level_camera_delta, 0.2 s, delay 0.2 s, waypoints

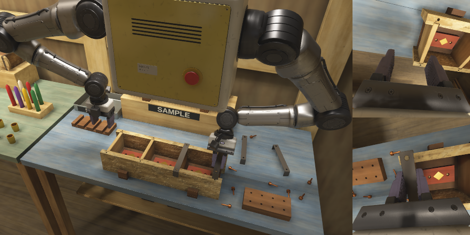R 172 739 711, -12 91 -40, -95 0 30, 22. L -282 698 892, 0 100 0, 96 0 -29, 61. Base. Camera 888, 1 60 80, 100 -2 0

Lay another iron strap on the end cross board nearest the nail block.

R499505500500500500478 L502500500500500500500 B500500500
